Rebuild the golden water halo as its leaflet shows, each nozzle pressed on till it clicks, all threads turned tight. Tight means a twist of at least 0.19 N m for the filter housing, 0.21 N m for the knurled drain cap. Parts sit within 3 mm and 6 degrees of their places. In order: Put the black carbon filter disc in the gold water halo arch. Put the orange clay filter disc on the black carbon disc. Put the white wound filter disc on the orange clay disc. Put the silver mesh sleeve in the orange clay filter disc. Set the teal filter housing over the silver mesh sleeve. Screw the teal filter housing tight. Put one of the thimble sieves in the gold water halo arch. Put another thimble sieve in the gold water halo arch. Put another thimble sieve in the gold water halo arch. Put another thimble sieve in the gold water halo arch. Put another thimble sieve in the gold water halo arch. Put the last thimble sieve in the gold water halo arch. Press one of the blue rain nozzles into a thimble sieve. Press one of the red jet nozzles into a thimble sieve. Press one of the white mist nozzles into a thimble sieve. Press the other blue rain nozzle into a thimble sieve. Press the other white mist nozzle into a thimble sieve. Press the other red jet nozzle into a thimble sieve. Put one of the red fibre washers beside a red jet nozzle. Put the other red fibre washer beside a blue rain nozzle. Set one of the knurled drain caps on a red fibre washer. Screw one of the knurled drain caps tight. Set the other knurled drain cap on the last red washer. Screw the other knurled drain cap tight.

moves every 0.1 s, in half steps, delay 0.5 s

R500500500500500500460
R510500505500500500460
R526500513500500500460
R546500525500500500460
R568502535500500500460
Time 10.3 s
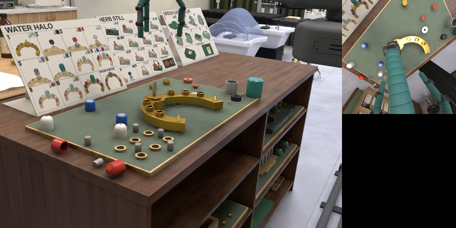C520 R494540529500600499556500583128e538436504

R582502543500500500460
R591502546500500500466
R593502549
R593502549
R592502548
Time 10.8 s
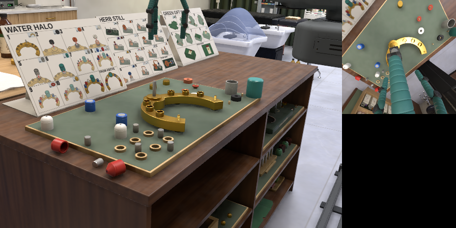C520 R499540532500600499556500583105e541435505

R592502548
R592502548
R592502548
R593502547
R593500549500500497500
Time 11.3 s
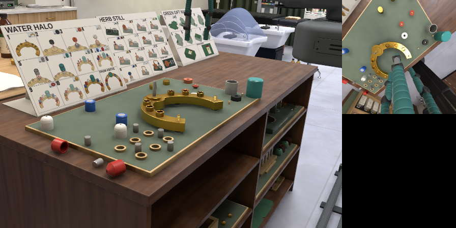C520 R526541546499600499556501583062e555429512

R586502545
R577502538
R559500530
R539500521
R521500511
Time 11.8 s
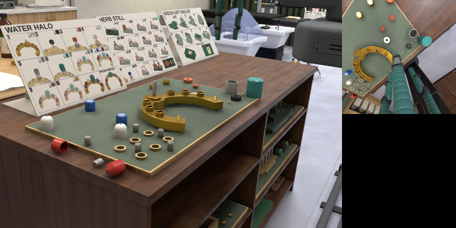C520 R549541558499600499556501583062e568426520

R507500504
hold
hold
R500500500
R500504500
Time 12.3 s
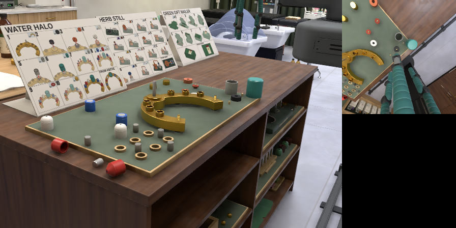C520 R567542567499600499556501583062e577426527

R500514500e496516498
R500524500e497528497
R500536500e499538499
R500546500e498542504
R500552500e498544507
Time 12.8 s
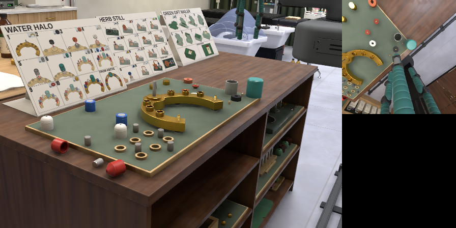C520 R568542568500600500556500583062e577426527

R500544500e500542503
R500538500e500540500
R500538500e500540500
R500542500e499542501
R500538500e500540500
